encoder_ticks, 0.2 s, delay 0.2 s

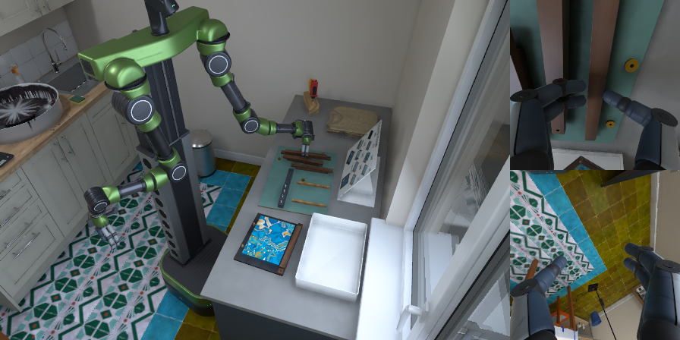R joints 100 -20 125 -20 -95 -100, 44 -494 197, 32 -13 -94, 95 0 32, 84, tips 0 -51 146, 12 50 147, -12 50 147. L joints 55 15 60 -40 -58 -105, 316 656 38, 0 0 -100, -39 92 0, 21, tips 0 20 130, 12 -19 130, -12 -19 131. Torso joints 799. Base. Camera 1147 -840 1443, -47 57 -67, 79 61 -3
3181,1823,3470,1819,966,913,84,0,-51,146,12,50,147,-12,50,147,2669,2217,2730,1591,1387,855,21,0,20,130,12,-19,130,-12,-19,131,799,0,0,2048

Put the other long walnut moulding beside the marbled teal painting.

3181,1823,3470,1819,966,913,84,0,-51,146,12,51,147,-12,50,147,2670,2223,2705,1582,1403,871,21,0,20,130,12,-19,130,-12,-19,130,799,0,0,2048
